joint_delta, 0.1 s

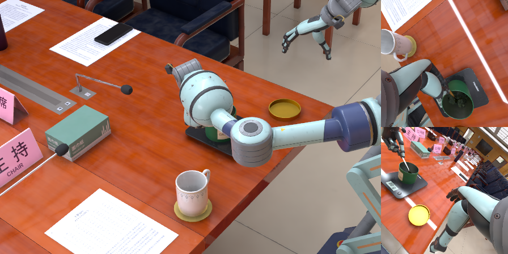R joints 100 40 -89 129 -115 82 -104, 465 -73 965, -1 0 -100, 97 26 -1, 96, tips 15 -21 117, 21 115 119, 4 116 120, -13 115 117. L joints 83 51 -80 80 97 -89 126, 593 275 884, 4 -76 -65, 13 -65 75, 0, tips 16 -41 123, 17 -53 125, 7 -45 63, -10 -44 56. Torso joints 314. Camera -331 1417 2041, 51 -59 -63, -78 -62 -5

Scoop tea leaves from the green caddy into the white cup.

R500499500500500501500500t500499500i500500500r500499501 L470519531463556516438501t503483493i502518492r500500500
